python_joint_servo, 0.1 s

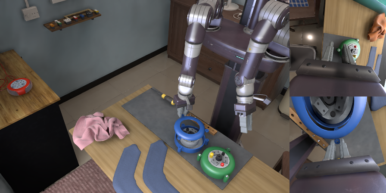R joints -25 73 -3 101 0 10 139, 411 -28 96, -2 -1 -100, 91 -42 -1, 17. L joints -6 0 94 81 -106 30 22, 329 267 168, 26 45 -85, 96 -6 26, 29. Torso joints 871. Base. Camera 1125 474 976, -50 -55 -67, -74 67 0
right.servo_j([-0.429, 1.269, -0.048, 1.767, -0.004, 0.169, 2.434])
right.gripper.move(0.017)
left.servo_j([-0.112, 0.001, 1.645, 1.421, -1.859, 0.526, 0.390])
left.gripper.move(0.029)
torso.move(0.871)
base.move(0.000, 0.000, 0.000)

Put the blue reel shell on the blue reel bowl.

right.servo_j([-0.458, 1.317, -0.060, 1.693, 0.015, 0.201, 2.435])
right.gripper.move(0.006)
